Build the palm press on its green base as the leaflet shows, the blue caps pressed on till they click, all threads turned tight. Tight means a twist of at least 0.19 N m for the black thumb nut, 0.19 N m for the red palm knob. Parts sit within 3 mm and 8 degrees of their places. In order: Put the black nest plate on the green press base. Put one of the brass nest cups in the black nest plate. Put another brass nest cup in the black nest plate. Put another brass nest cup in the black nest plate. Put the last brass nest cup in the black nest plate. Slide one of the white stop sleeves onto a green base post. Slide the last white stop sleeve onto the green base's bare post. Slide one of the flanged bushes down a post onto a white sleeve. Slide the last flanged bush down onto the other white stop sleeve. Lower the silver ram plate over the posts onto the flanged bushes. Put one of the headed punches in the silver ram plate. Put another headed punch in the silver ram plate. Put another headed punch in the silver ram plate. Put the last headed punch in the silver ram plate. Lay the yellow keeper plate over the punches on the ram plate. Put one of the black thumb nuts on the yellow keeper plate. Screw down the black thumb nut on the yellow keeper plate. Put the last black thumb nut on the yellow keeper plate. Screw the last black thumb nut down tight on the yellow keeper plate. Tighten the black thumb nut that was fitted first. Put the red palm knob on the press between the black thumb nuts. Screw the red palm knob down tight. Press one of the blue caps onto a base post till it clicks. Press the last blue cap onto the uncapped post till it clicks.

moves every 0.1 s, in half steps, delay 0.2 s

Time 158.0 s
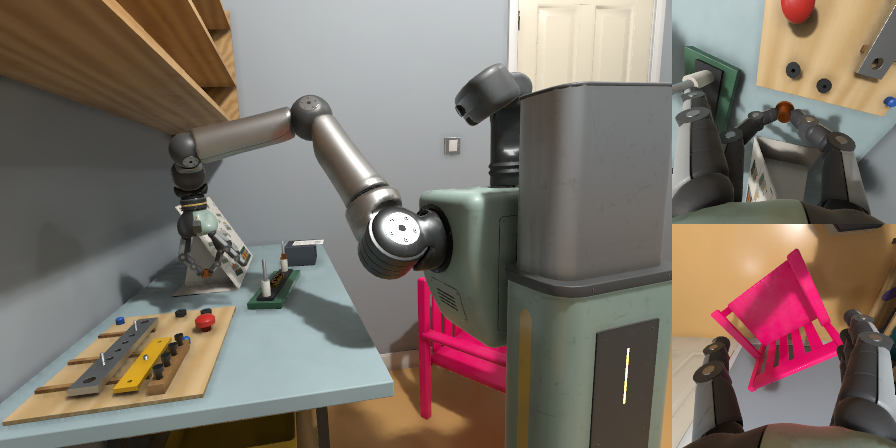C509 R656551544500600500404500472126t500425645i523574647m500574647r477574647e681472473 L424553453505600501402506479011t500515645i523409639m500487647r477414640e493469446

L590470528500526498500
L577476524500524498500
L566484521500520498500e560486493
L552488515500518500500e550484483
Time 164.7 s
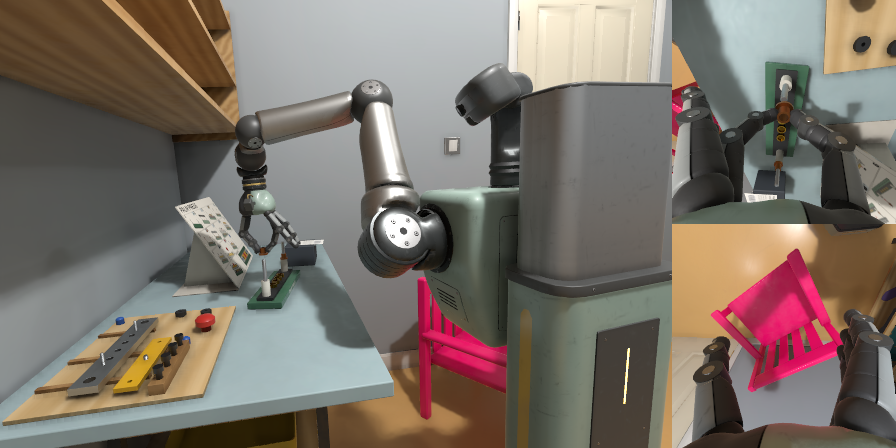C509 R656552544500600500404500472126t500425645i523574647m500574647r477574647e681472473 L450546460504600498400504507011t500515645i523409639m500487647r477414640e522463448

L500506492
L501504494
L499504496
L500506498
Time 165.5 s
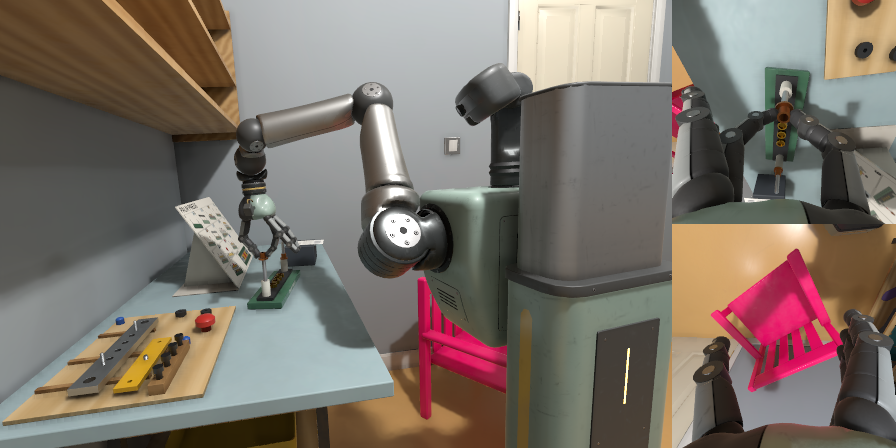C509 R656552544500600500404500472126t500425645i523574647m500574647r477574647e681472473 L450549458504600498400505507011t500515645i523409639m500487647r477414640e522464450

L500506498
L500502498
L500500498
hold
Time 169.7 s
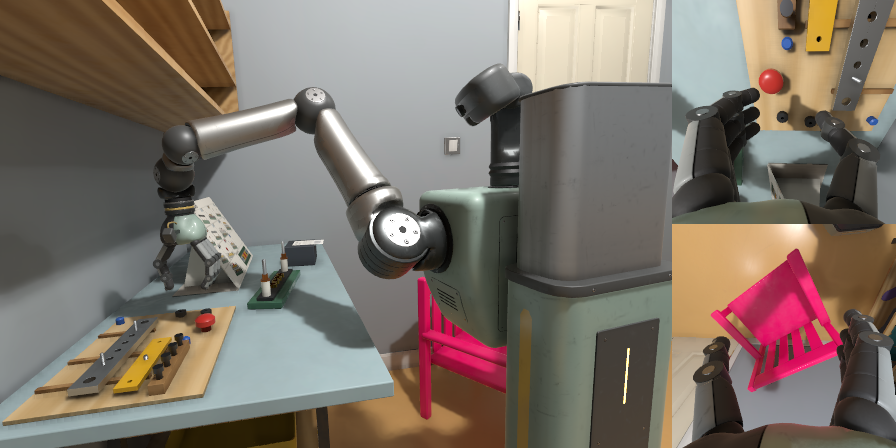C509 R656551544500600500404500472126t500425645i523574647m500574647r477574647e681472473 L413557421502600501400502493063t500545646i523465647m500464647r477464647e483469438

L442526439500494502500t500494499i500505499m500505499r500505499
L449522445500494502500t500498500i500501500m500501500r500501500
L457516454500494502500t500495500
L466510464500496502500t500494499i500501500m500502500r500501500
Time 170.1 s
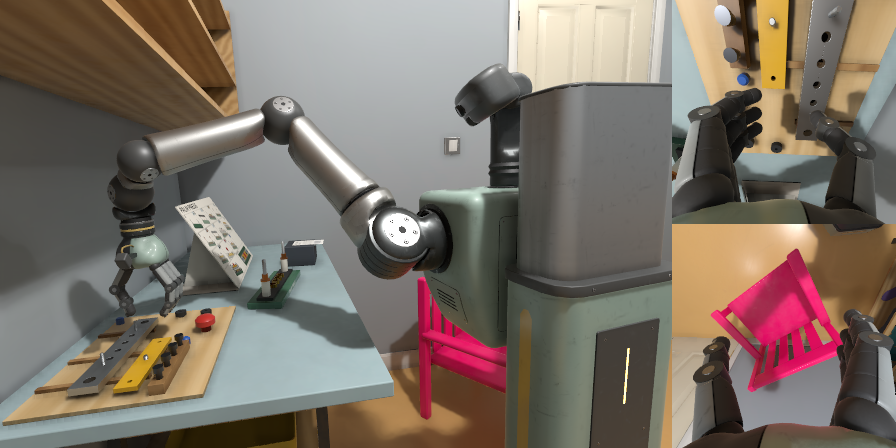C509 R656551544500600500404500472126t500425645i523574647m500574647r477574647e681472473 L399564407501600500401501488054t500539645i523468647m500468646r477468646e469474428

L476506474t500497500i500499500m500499500r500499500
L486502483498498502500
L494500491
hold
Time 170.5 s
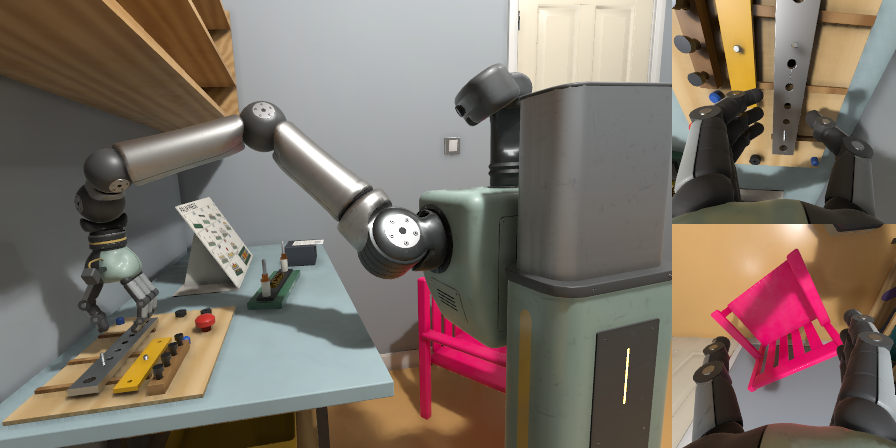C509 R656551544500600500404500472126t500425645i523574647m500574647r477574647e681472473 L392567400501600501401501486048t500534645i523468647m500468647r477468646e464477422

hold
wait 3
L504496499
hold
hold
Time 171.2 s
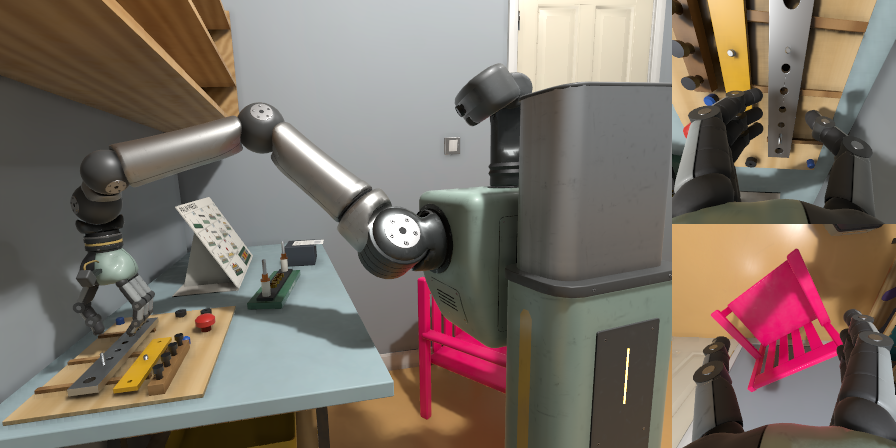C509 R656551544500600500404500472126t500425645i523574647m500574647r477574647e681472473 L391567400500600500401500485050t500534645i523468647m500467647r477467646e464477422

hold
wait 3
L502508500
L502518500
L502528498
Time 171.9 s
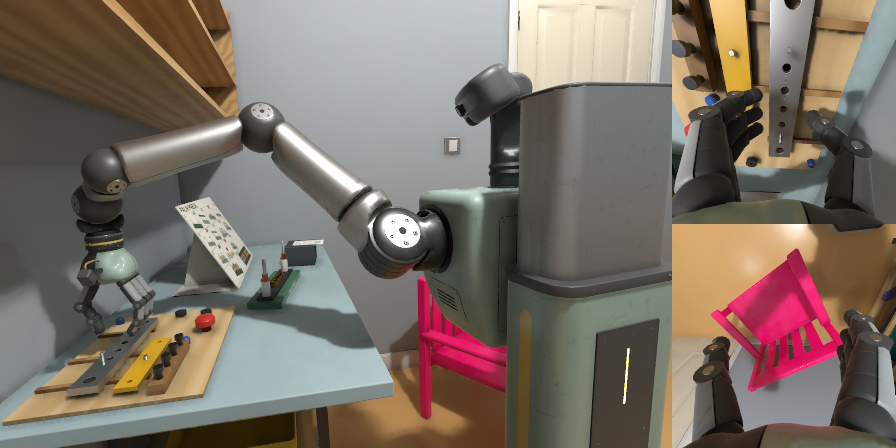C509 R656551544500600500404500472126t500425645i523574647m500574647r477574647e681472473 L391567400500600500401500485050t500534645i523467647m500467647r477467646e464477423

L502532498
L502532500
L502526500
L502518498
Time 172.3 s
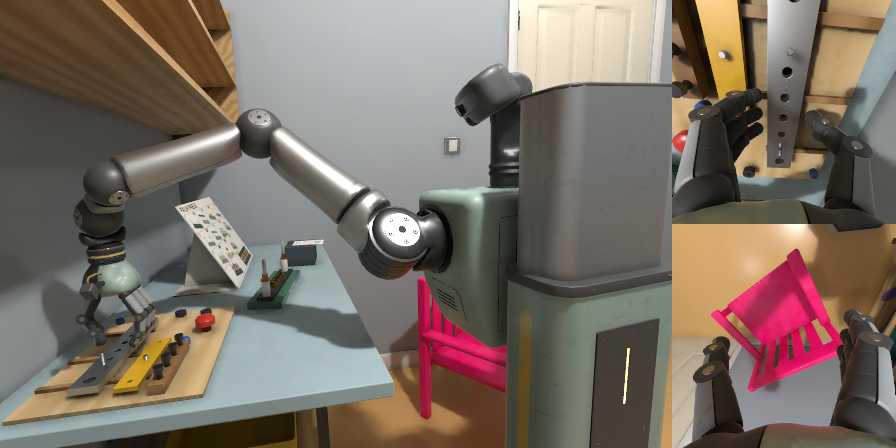C509 R656551544500600500404500472126t500425645i523574647m500574647r477574647e681472473 L391574400500600500401500485050t500534645i523467647m500467647r477467646e461480424

L502510498
L502504500
hold
hold
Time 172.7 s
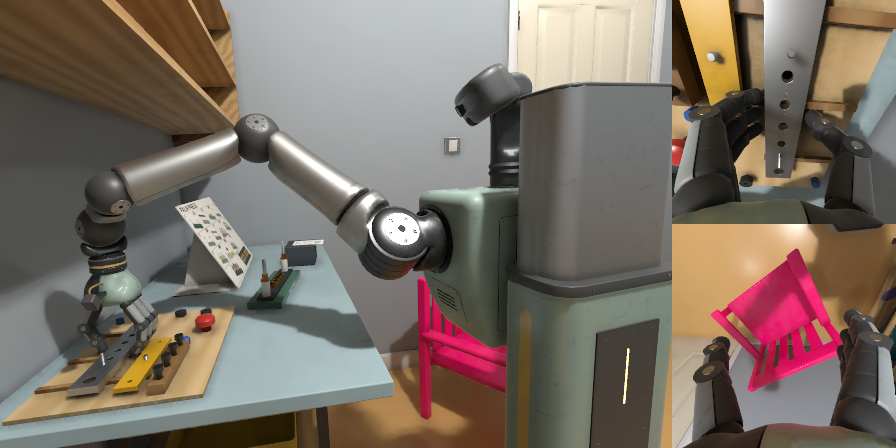C509 R656551544500600500404500472126t500425645i523574647m500574647r477574647e681472473 L391578400500600500401500485050t500534645i523467647m500467647r477467646e460482425

hold
Lt500496500i500504500m500503500r500503500
Lt500495500i500505500m500505500r500505500
Lt500495500i500505500
Lt500495500i500504500m500505500r500505500
Lt500494499m500502500r500502500
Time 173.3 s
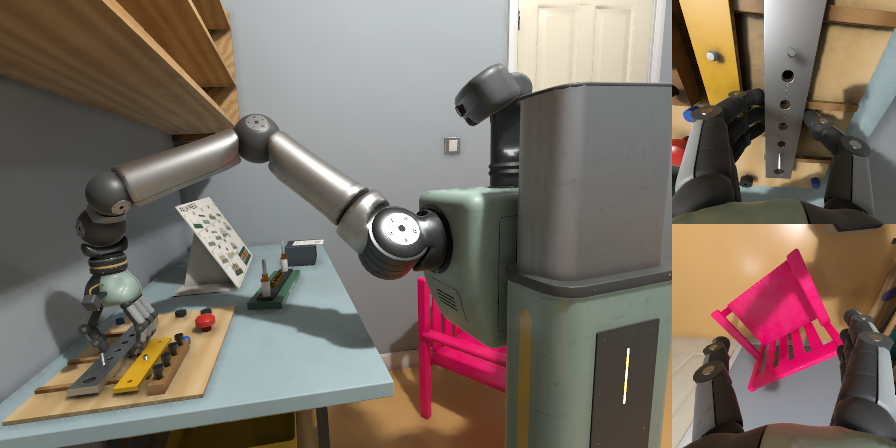C509 R656551544500600500404500472126t500425645i523574647m500574647r477574647e681472473 L391578400500600500401500485042t500531645i523471647m500471647r477471647e460482425

Lt500487496i500507498m500506498r500506498
Lt500482494i500509498m500508498r500508498
Lt500484495m500507498
Li500509498m500508499r500509499
Lr500508498
Lt500486496
Lm500507498r500508498
Lt500487496i500508498
Lt500488497r500507499e504490491
Le507482484
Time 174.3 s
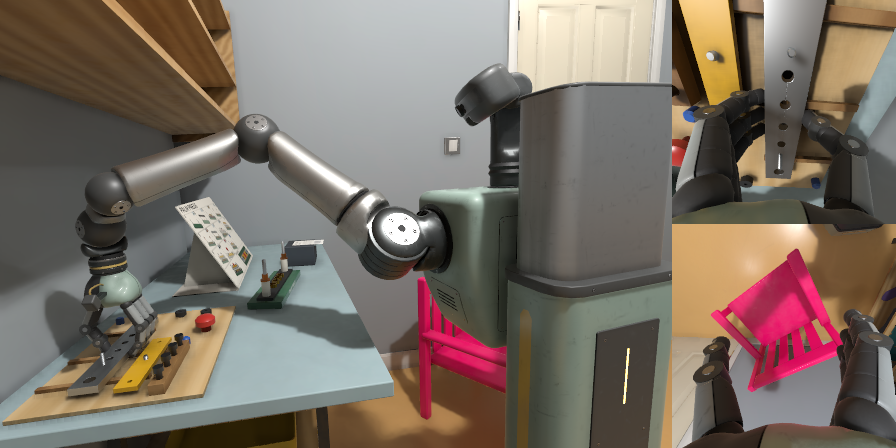C509 R656551544500600500404500472126t500425645i523574647m500574647r477574647e681472473 L391578400500600500401500485039t500529645i523472647m500472646r477472646e460482425

Lt500487497e508482482
L504492501
L507482505
L515468513
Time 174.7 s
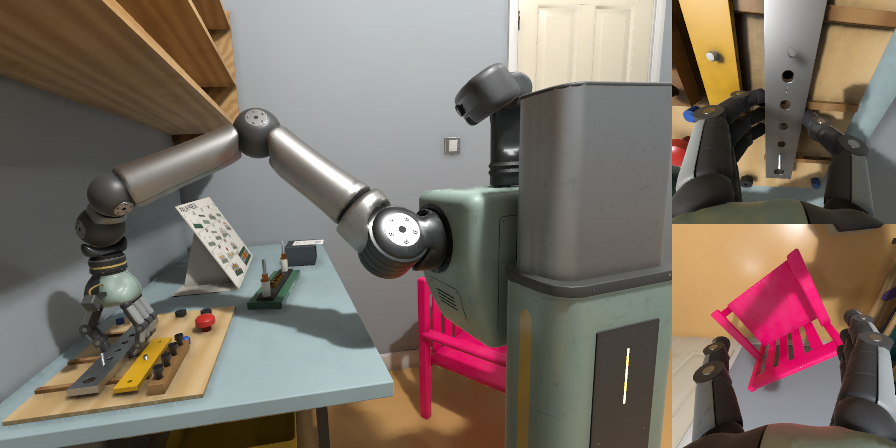C509 R656551544500600500404500472126t500425645i523574647m500574647r477574647e681472473 L391578400500600500401500485039t500529645i523472646m500472646r477472647e462478422

L528458525500502500500
L541448538500504500500
L552442552500506500500
L560444561500506500500
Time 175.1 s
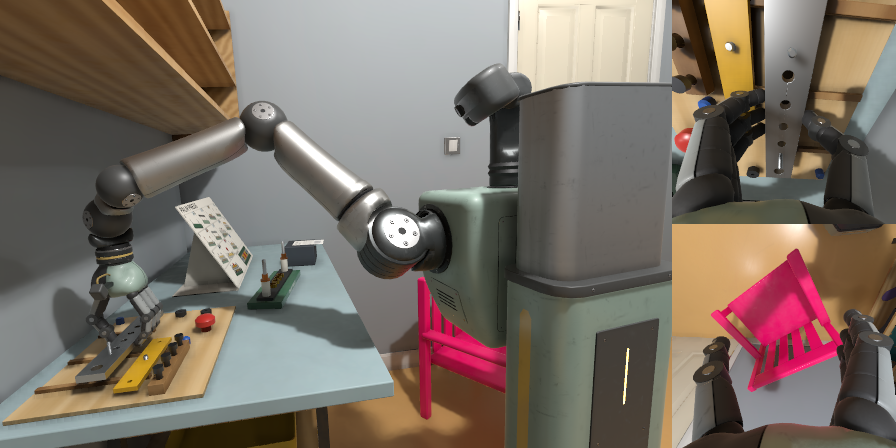C509 R656551544500600500404500472126t500425645i523574647m500574647r477574647e681472473 L396571404500600500401500486039t500529645i523472646m500472646r477472647e469473426

L565448566502506500500t500488497i500507499m500506499
L570450569502506500500
L570454569500506500500
L570456571500506500500
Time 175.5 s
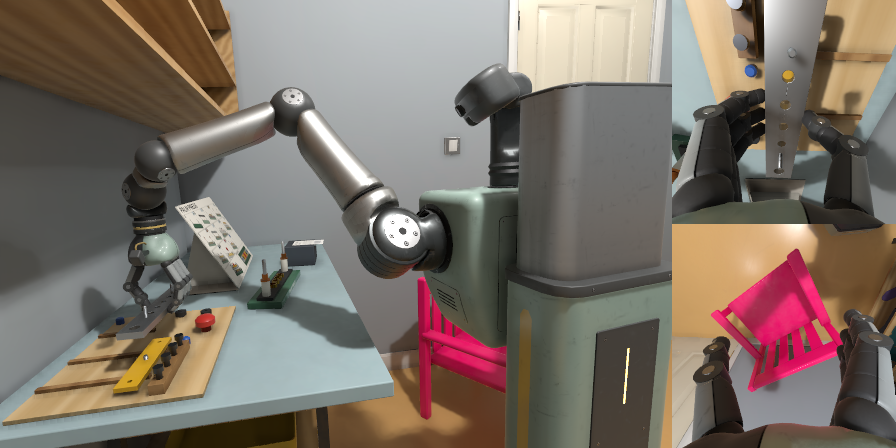C509 R656551544500600500404500472126t500425645i523574647m500574647r477574647e681472473 L409560418500600500400500491039t500529645i523472647m500472646r477472647e485466435

L571460573500506498500r500506498
L571464573502506498500t500489497
L570468571502506498500m500505499
L571472573500506500500r500506499
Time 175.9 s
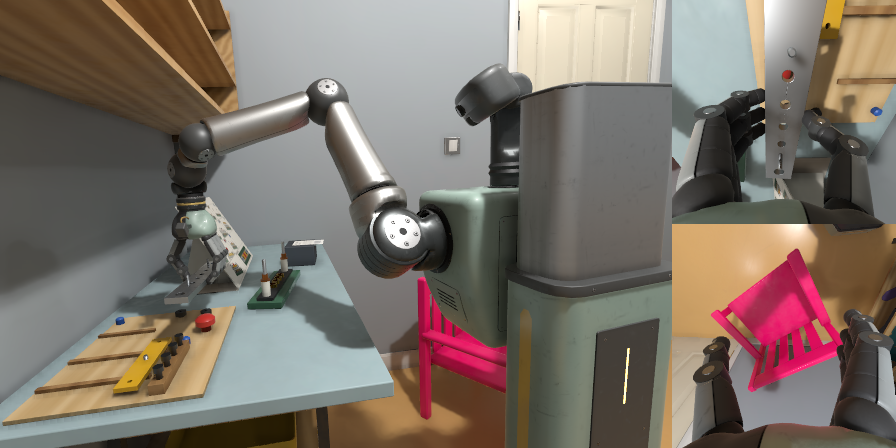C509 R656551544500600500404500472126t500425645i523574647m500574647r477574647e681472473 L424552434500600500400500496039t500529645i523472647m500472646r477472646e503462441

L574476576500506500500
L574480576500508498500
L570484571502508498500
L568490569502506500500
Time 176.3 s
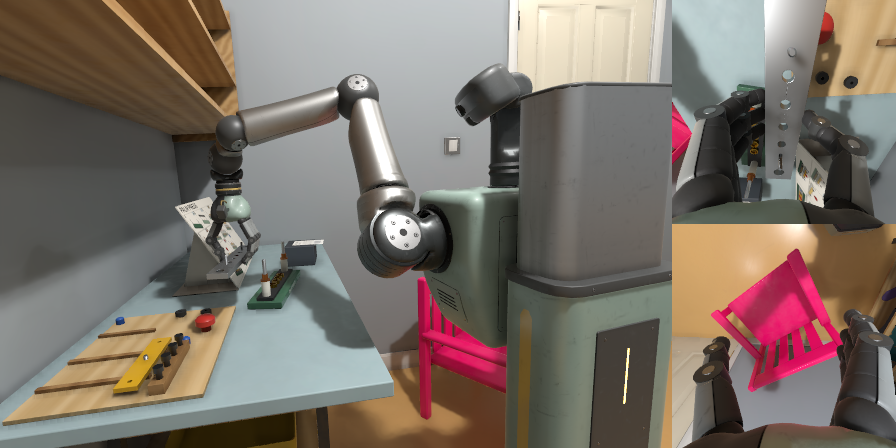C509 R656552544500600500404500472126t500425645i523574647m500574647r477574647e681472473 L440547450500600500400500500040t500529645i523472647m500472646r477472646e519461444

L560496563502504500500e545500501
L552500552500504498500e532498495
L541502540500504498500e520494488
L529504531502504500500e513490483
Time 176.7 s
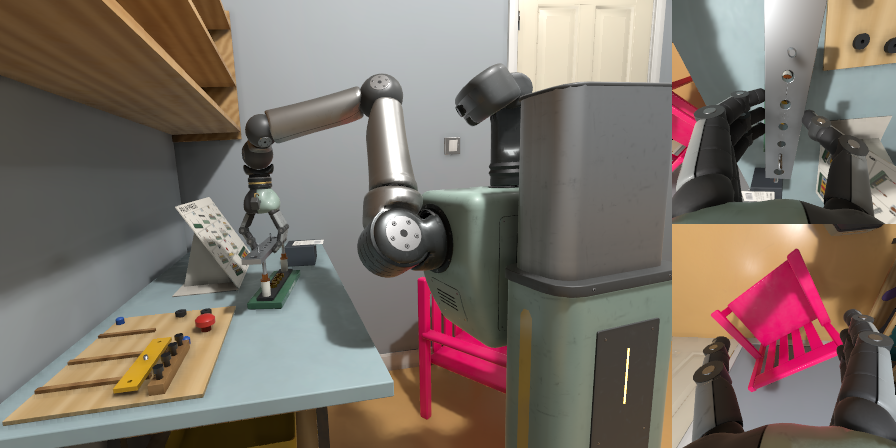C509 R656552544500600500404500472126t500425645i523574647m500574647r477574647e681472473 L454546465500600500400500504040t500529645i523472647m500472646r477472647e530461445

L523504522e507492484
L515502513e502494491
Le499498496
hold
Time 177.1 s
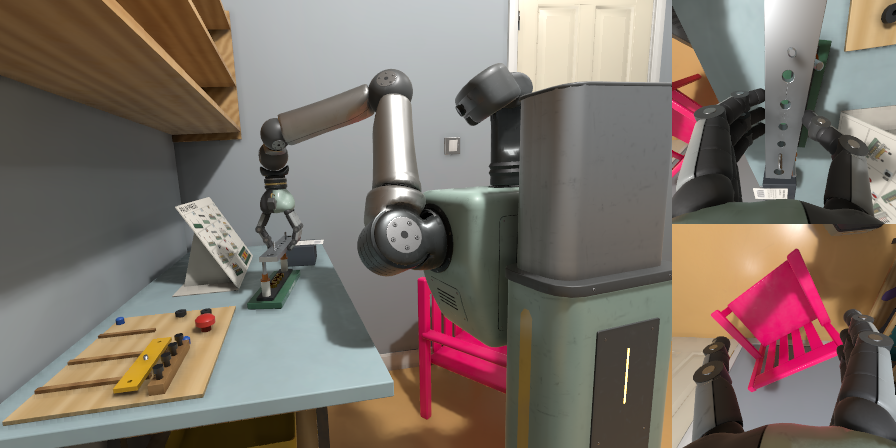C509 R656552544500600500404500472126t500425645i523574647m500574647r477574647e681472473 L461547472500600500400500507040t500529645i523472647m500472646r477472647e533459442

L500496498
hold
hold
hold
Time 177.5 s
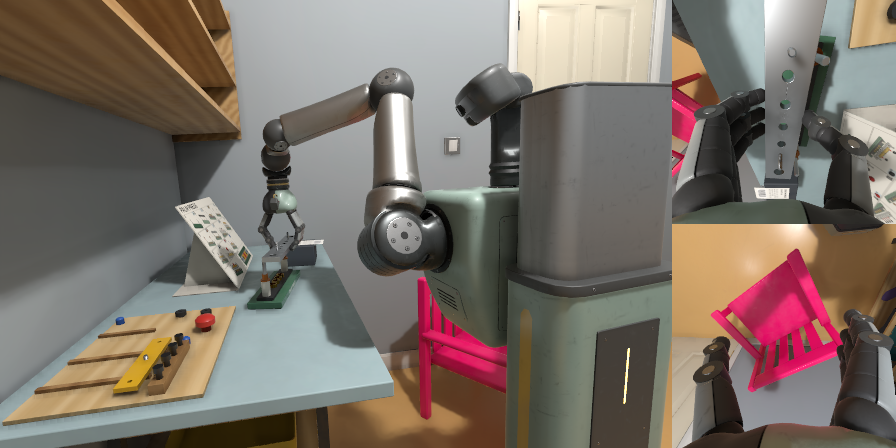C509 R656552544500600500404500472126t500425645i523574647m500574647r477574647e681472473 L461547472500600500400500507040t500529645i523472647m500472646r477472647e533459441

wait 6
L497498497
hold
hold
hold
L493498508
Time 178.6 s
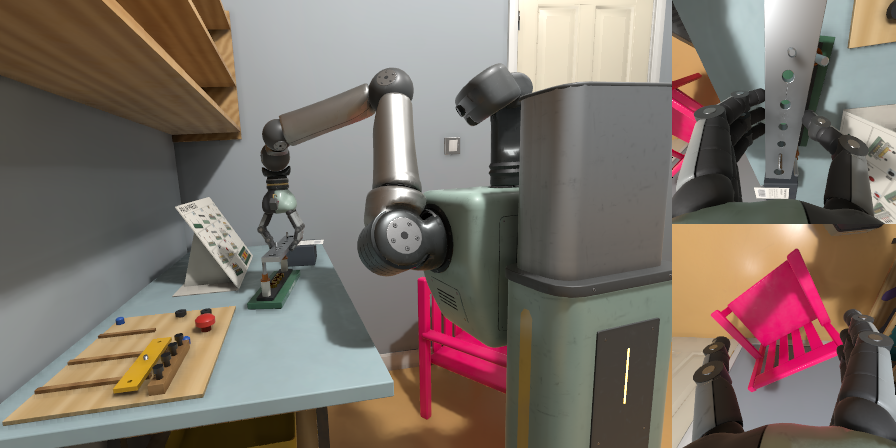C509 R656552544500600500404500472126t500425645i523574647m500574647r477574647e681472473 L461547472500600500400500507040t500529645i523472647m500472646r477472647e532459441

L484498522
L477500534
L471500539
L473500534
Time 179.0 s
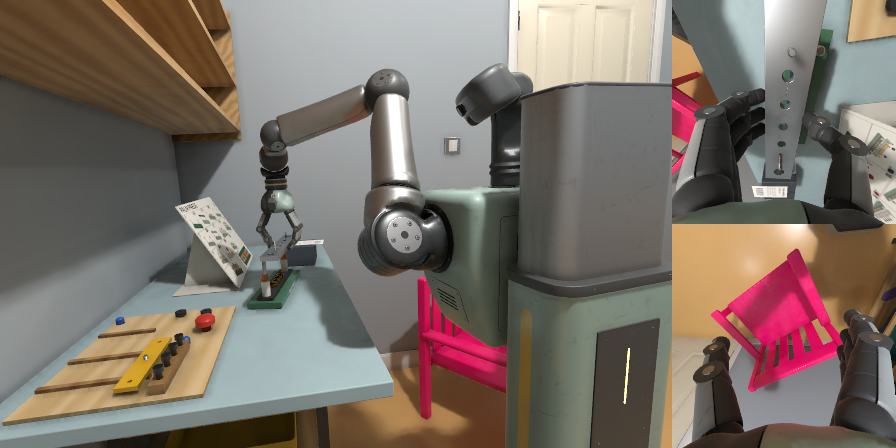C509 R656552544500600500404500472126t500425645i523574647m500574647r477574647e681472473 L458548477500600500400500507040t500529645i523472647m500472646r477472647e528460443

L478500529
L484498522500500500500
L489500515
L491504508
